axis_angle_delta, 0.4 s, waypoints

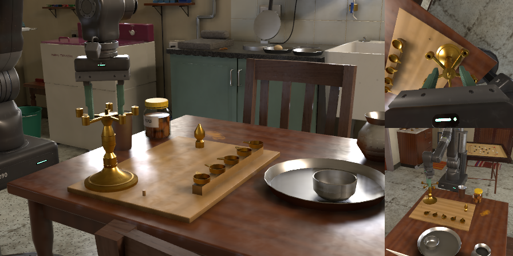R 546 -52 926, 0 0 -100, -79 -62 0, 52. Base. Camera 1293 -809 1181, -55 79 -27, 83 56 -2

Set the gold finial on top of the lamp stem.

position: 0.2 1.9 3.0; rotation: 0.00 0.02 1.00 6.6
base: 0.0 0.0 0.0
